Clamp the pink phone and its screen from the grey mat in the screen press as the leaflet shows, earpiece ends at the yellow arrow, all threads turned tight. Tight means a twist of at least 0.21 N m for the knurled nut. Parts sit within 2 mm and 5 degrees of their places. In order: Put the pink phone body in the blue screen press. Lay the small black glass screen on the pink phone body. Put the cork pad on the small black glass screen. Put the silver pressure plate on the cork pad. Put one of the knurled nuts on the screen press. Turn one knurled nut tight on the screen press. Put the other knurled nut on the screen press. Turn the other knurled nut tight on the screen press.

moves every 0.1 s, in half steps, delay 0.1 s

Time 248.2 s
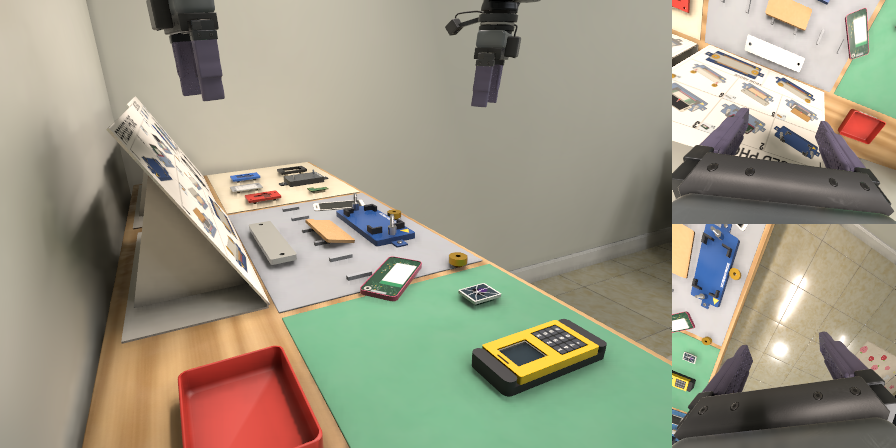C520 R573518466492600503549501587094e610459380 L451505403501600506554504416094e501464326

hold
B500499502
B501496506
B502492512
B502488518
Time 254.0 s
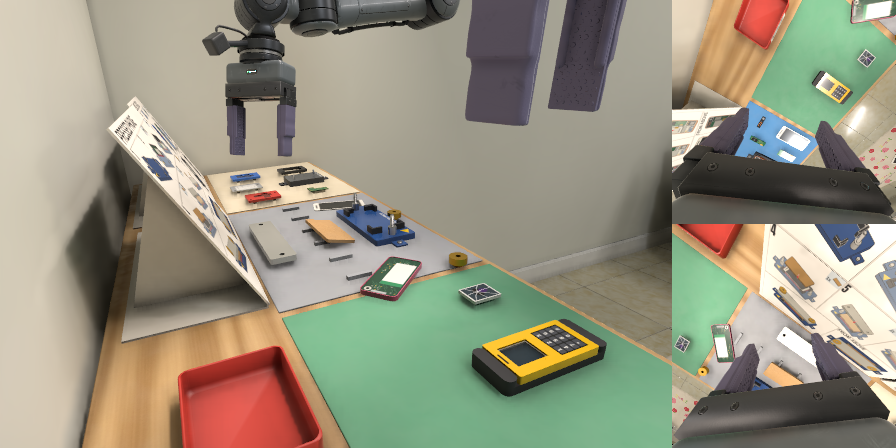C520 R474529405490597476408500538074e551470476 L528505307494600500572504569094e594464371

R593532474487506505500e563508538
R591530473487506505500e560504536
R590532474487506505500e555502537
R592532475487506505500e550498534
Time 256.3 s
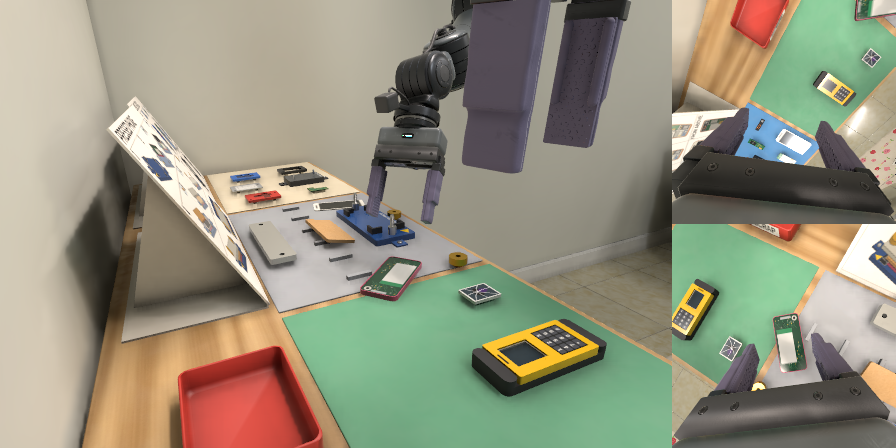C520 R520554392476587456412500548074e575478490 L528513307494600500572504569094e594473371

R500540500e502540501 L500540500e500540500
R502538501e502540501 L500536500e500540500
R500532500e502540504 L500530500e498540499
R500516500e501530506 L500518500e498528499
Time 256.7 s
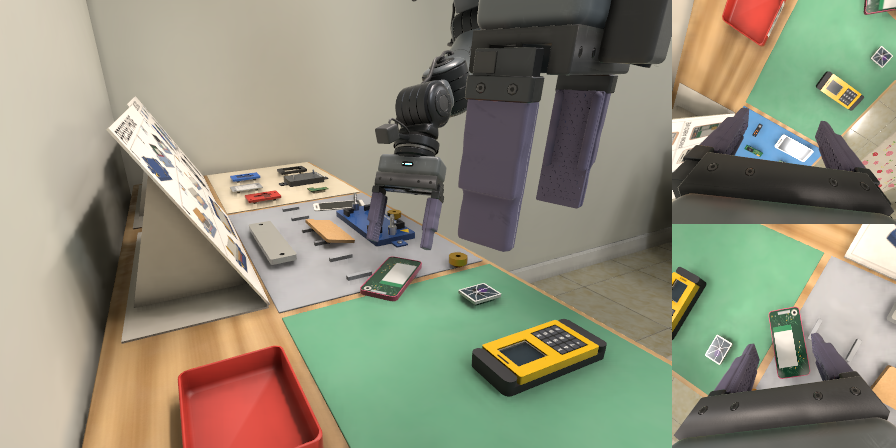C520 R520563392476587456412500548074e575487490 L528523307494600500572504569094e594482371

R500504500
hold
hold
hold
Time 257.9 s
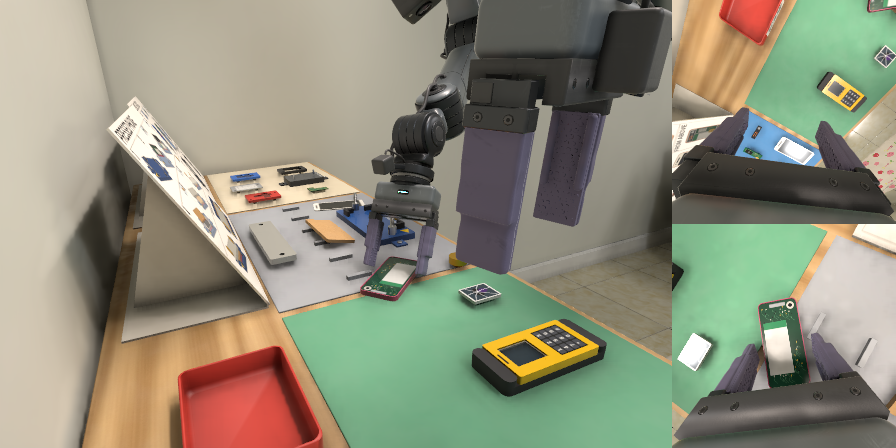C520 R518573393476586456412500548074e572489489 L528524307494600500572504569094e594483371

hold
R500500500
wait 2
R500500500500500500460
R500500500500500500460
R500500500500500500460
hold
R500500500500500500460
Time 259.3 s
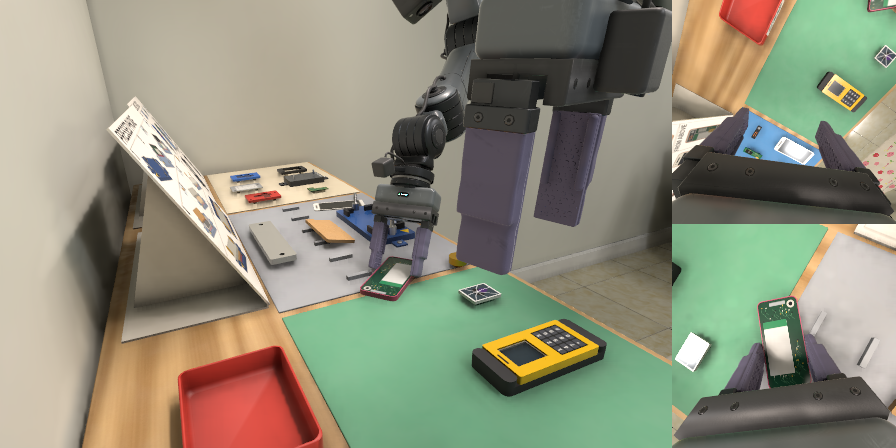C520 R518573393476586456412500548057e572489489 L528524307494600500572504569094e594483371

R501462503500498500500e519498508
R499440509500496500500e527496514
R498438525500490500500e528494526
R495454547500478500500e525494541
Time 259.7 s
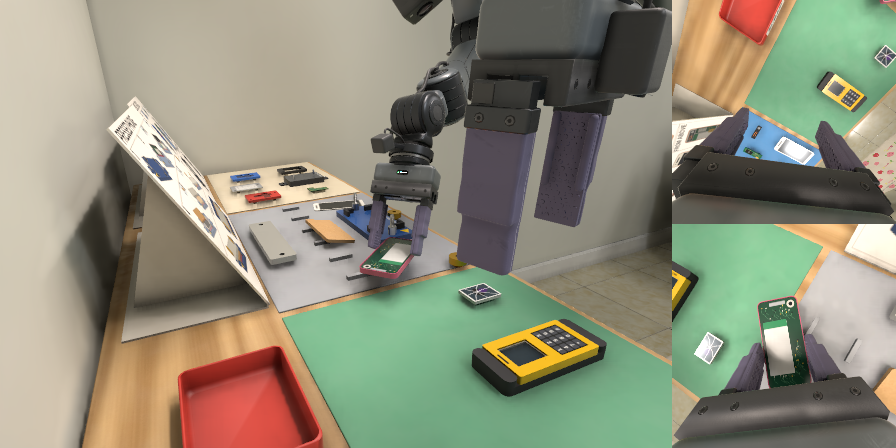C520 R518561395478586455410500544057e577488493 L528524307494600500572504569094e594483371

R493474568500470500500e536490536
R490490578500466500500e533490530
R492498579500464500500e518492527
R491500581500462500500e506496519
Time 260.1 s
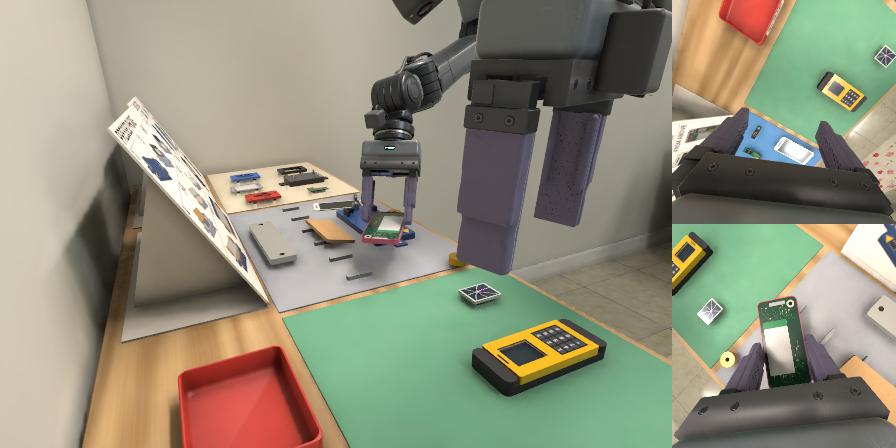C520 R516558411490586451402500520057e583486501 L528524307494600500572504569094e594483371

R492502584500462500500e496502509
R493502585498464499500e484506506
R492502584499464497500e467510506
R490502583501462498500e452514513
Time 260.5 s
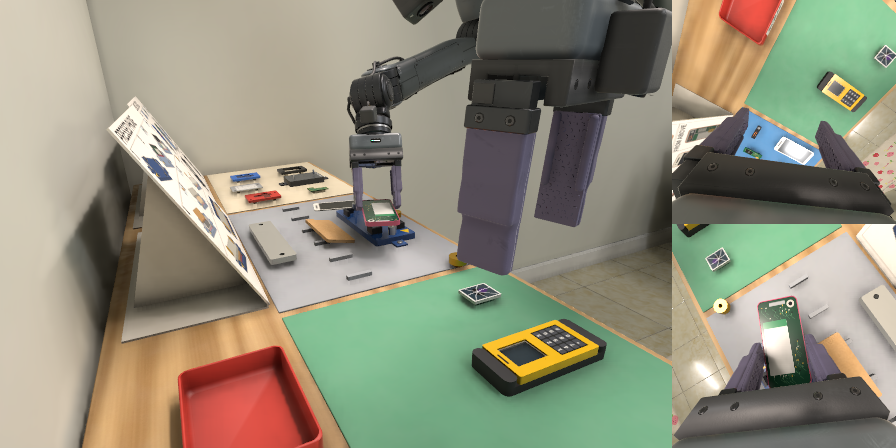C520 R515558431504586450400499492057e580487503 L528524307494600500572504569094e594483371

R492504579501464498500e443514524
R493508578501466498500e435510545
R492518565499472497500e441504547
R493532546498480499500
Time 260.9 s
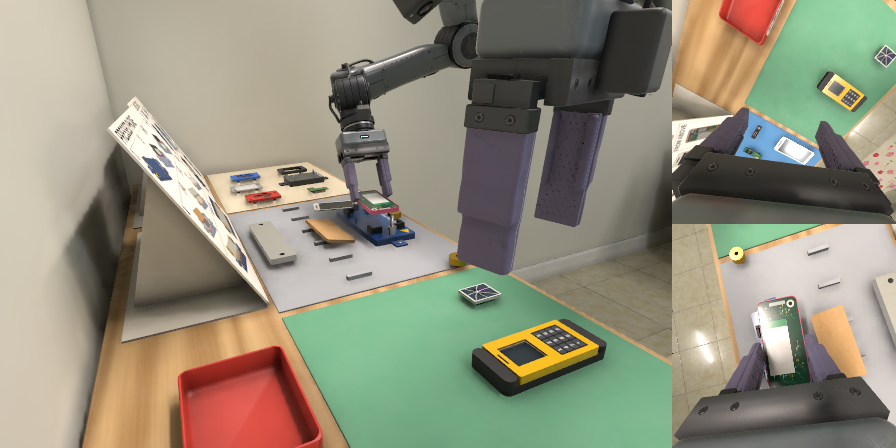C520 R513560447516587453406500467057e568489512 L528524307494600500572504569094e594483371

R497534522500488500500
R500528507
R499516502
R500506500
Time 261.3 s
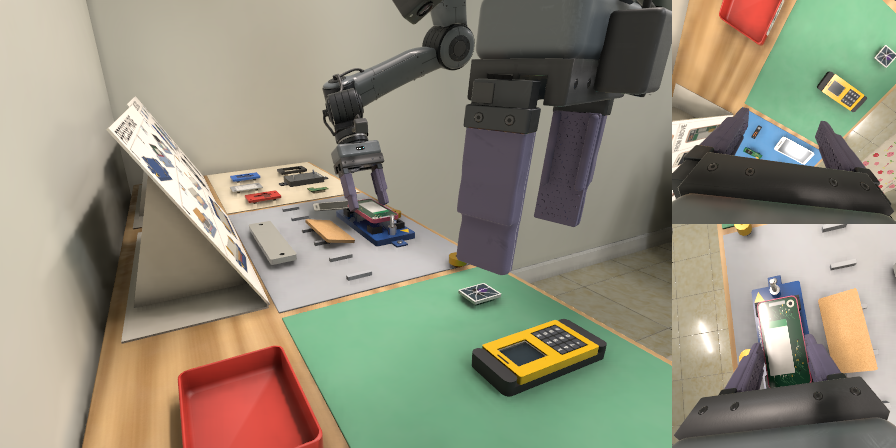C520 R513566451519587454408500462057e565489514 L528524307494600500572504569094e594483371

R500502500
hold
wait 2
R503502499
R503506499
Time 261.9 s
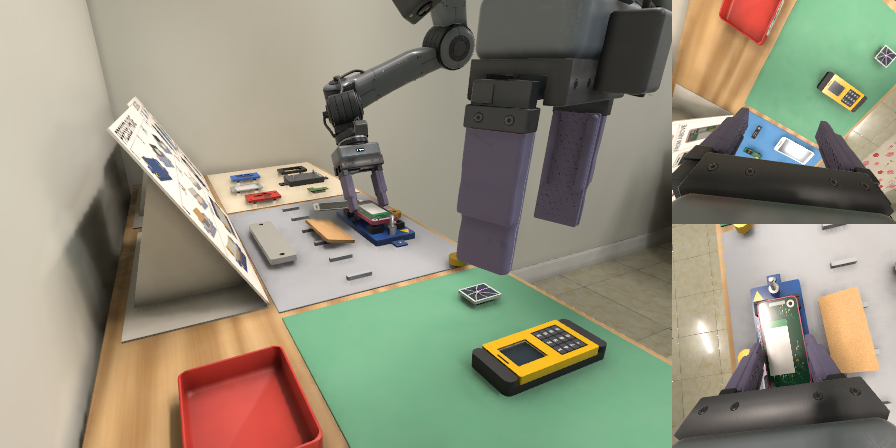C520 R513566451519587454408500462057e566489514 L528524307494600500572504569094e594483371

R503510499
R502510501
R500510500
R500512500
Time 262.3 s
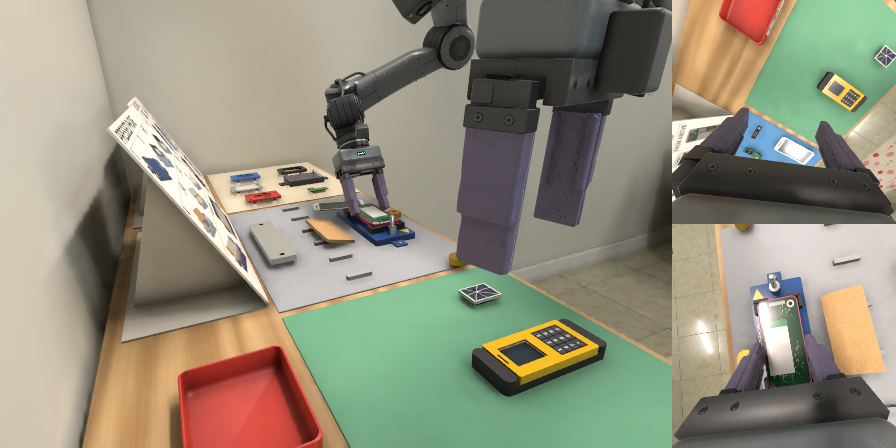C520 R514569451519587454407500462057e566489514 L528524307494600500572504569094e594483371

R500510500
R500506500
R500504500
hold
R500502500
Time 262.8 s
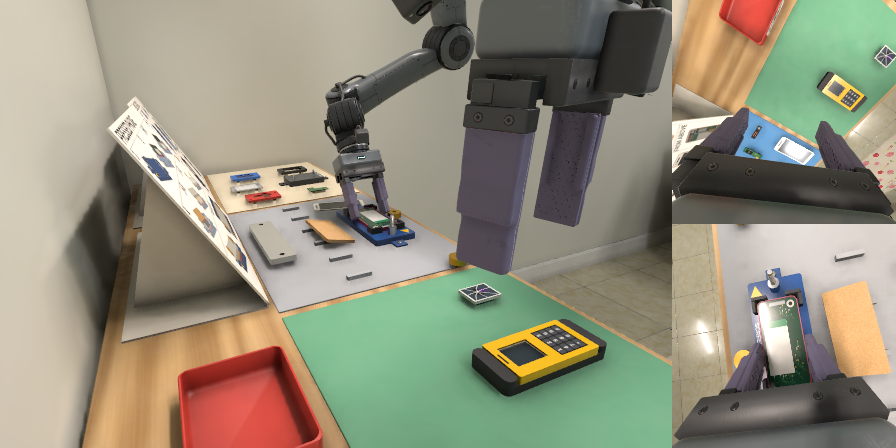C520 R514570451519587454408500462057e565489513 L528524307494600500572504569094e594483371

hold
R500502500500500500513
hold
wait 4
R501500498
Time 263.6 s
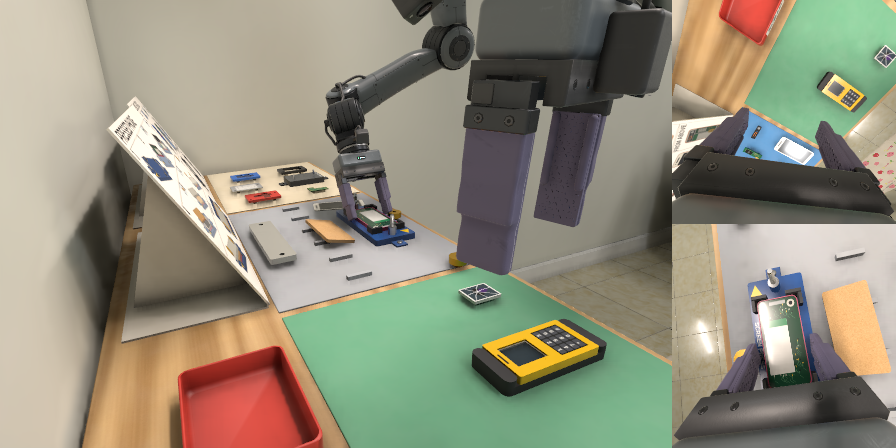C520 R513570451519587454407500462070e565489514 L528524307494600500572504569094e594483371

R501490498
R500476500
R497458505502494501500
R495448511503488502494e478500519
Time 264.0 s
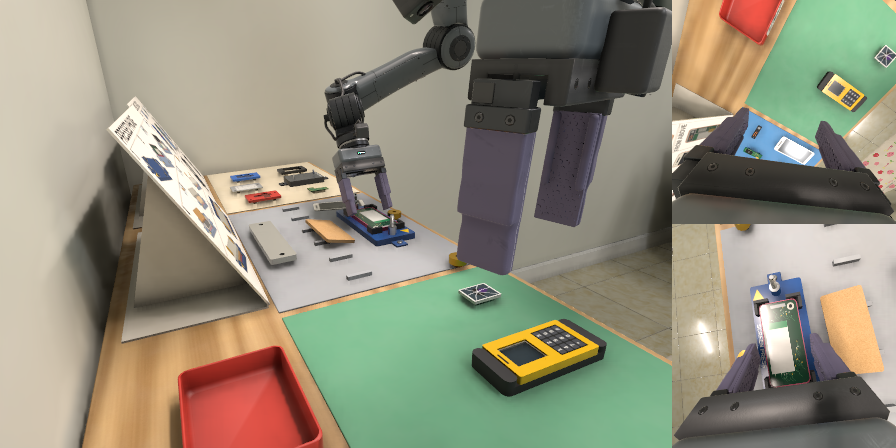C520 R514565451519587455408500460070e565489514 L528524307494600500572504569094e594483371

R489458519507480504500e450496538
R486474527511472505500e423488559
R484486530511468505500e412482561
R485496533510466507500e420480550
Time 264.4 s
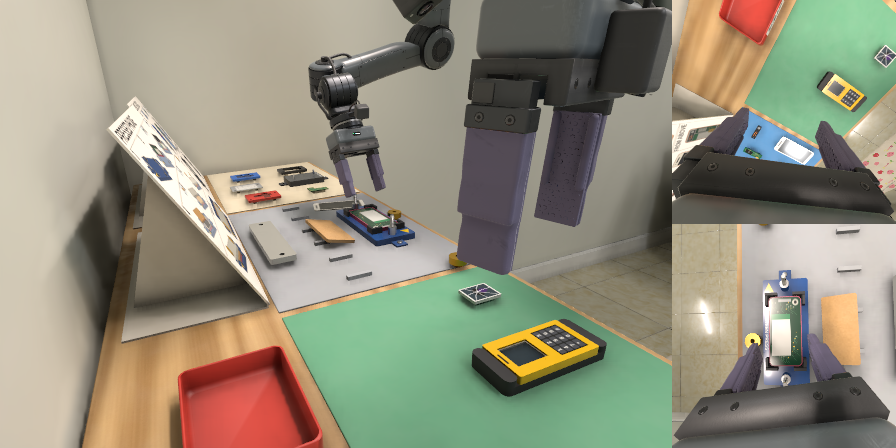C520 R511558456523591465418499443064e551487525 L528524307494600500572504569094e594483371

R486502531510466507500e430478539
R486502531512468508500e437478529
R483500532510468510500e443478527
R483500532508466510500e447476524
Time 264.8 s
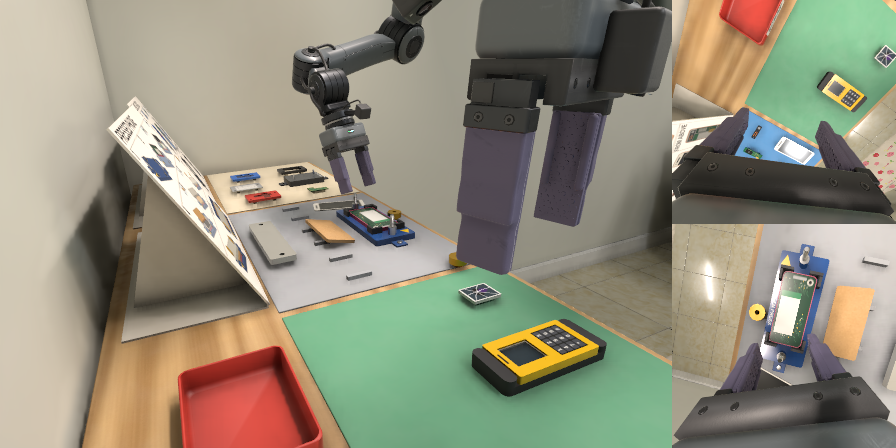C520 R508558462524594477432500426064e540483531 L528524307494600500572504569094e594483371

R484502530508466510500e452474525
R483502529507468512500e453472523
R481500528507468512500e457472524
R483500529505468511500e461470522
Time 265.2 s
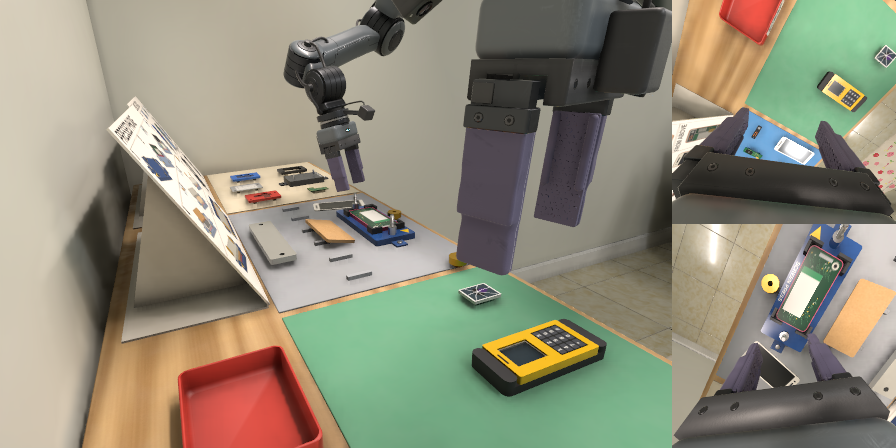C520 R504559470520598490457500410064e526476538 L528524307494600500572504569094e594483371

R483500529504468512500e465470522
R481500528504468512500e477474520
R481502528504468512500
R481502528503468514500
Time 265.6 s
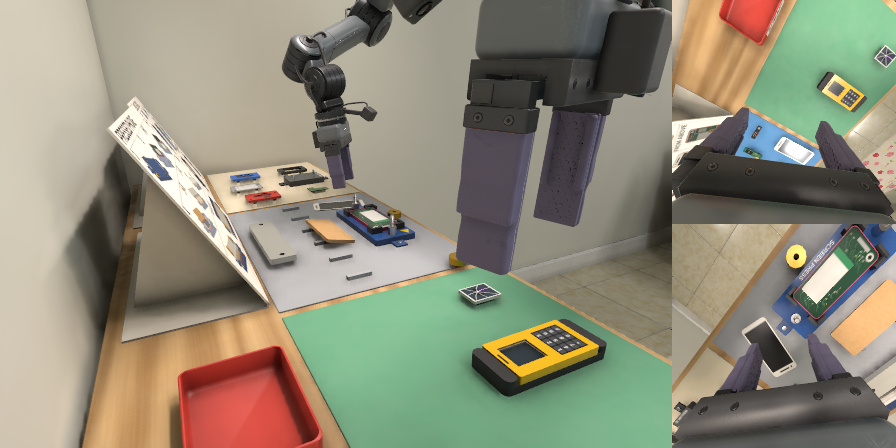C520 R500559476513599497477500403064e521471542 L528524307494600500572504569094e594483371

R482504526503468514500
R482508526501468513500
R484516523499472512500
R489524517499480509500
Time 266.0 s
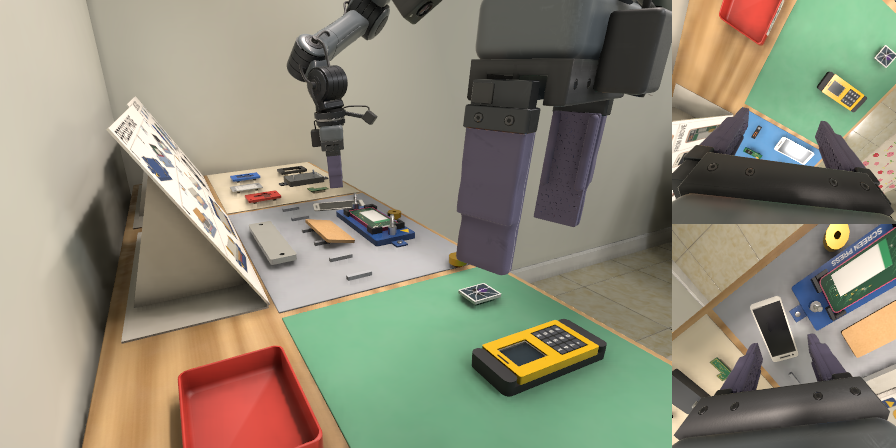C520 R496561482502600500505500400064e521466548 L528524307494600500572504569094e594483371

R493522510499490504500
R499516502
R500510500
hold
